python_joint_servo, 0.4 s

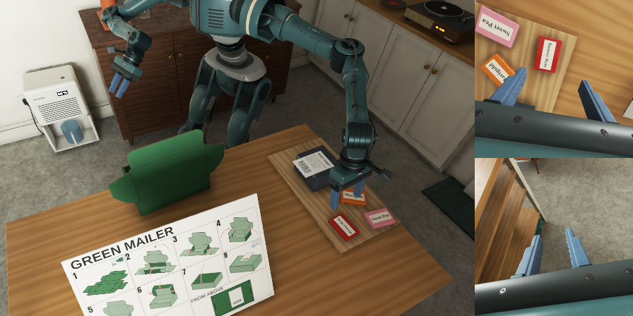R joints 53 38 -73 124 19 -89 76, 481 -116 956, 71 0 -71, 0 -100 0, 34. L joints 31 89 -40 58 86 -73 42, 328 755 963, 7 20 -98, 95 -30 1, 78. Torso joints 436. Base. Camera 931 854 1688, -52 -43 -74, -66 75 4
right.servo_j([0.933, 0.661, -1.273, 2.157, 0.324, -1.556, 1.321])
right.gripper.move(0.034)
left.servo_j([0.546, 1.555, -0.691, 1.006, 1.501, -1.280, 0.736])
left.gripper.move(0.078)
torso.move(0.436)
base.move(0.000, 0.000, 0.000)

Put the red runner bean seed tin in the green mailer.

left.servo_j([0.544, 1.558, -0.693, 1.009, 1.505, -1.277, 0.737])
base.move(-0.005, 0.010, -0.027)
